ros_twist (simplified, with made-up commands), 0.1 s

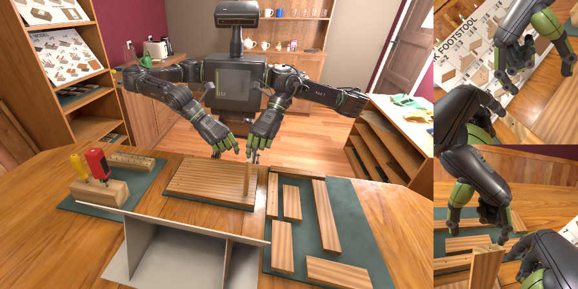R 482 59 999, -28 32 -91, 60 80 10, 46, tips 13 5 122, 15 89 123, 6 44 74, -10 40 66, -21 39 59. L 467 150 998, -5 -8 -100, -91 40 1, 46, tips 15 -5 125, 15 -89 126, 6 -44 74, -10 -41 64, -22 -40 58. Base. Camera 1055 164 1397, -81 -20 -56, -24 97 0

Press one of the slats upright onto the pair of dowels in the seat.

right_twist: {linear: {x: 0.002, y: 0.047, z: -0.010}, angular: {x: 0.00, y: 0.00, z: 0.00}}
right_gripper: {position: 0.046}
right_thumb: {thumb_x: 0.000, thumb_y: 0.000, thumb_z: 0.000}
right_index: {index_x: 0.000, index_y: 0.000, index_z: 0.000}
right_middle: {middle_x: 0.000, middle_y: 0.000, middle_z: 0.000}
right_ring: {ring_x: 0.000, ring_y: 0.000, ring_z: 0.000}
right_little: {little_x: 0.000, little_y: 0.000, little_z: 0.000}
left_twist: {linear: {x: -0.026, y: 0.022, z: -0.002}, angular: {x: -0.27, y: 0.04, z: -0.65}}
left_gripper: {position: 0.046}
left_thumb: {thumb_x: 0.000, thumb_y: 0.000, thumb_z: 0.000}
left_index: {index_x: 0.000, index_y: 0.000, index_z: 0.000}
left_middle: {middle_x: 0.000, middle_y: 0.000, middle_z: 0.000}
left_ring: {ring_x: 0.000, ring_y: 0.000, ring_z: 0.000}
left_little: {little_x: 0.000, little_y: 0.000, little_z: 0.000}
cmd_vel: {linear: {x: 0.000, y: 0.000}, angular: {z: 0.00}}
